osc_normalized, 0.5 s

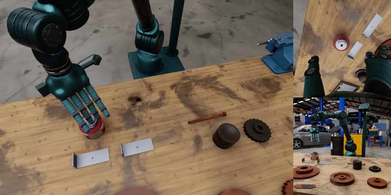R 438 -335 1106, 0 0 -100, 87 50 0, 126, tips 0 -76 145, 35 98 133, 12 74 147, -12 74 147, -35 102 129. Camera 775 -200 1544, -57 14 -81, 24 97 0

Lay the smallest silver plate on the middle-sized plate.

done
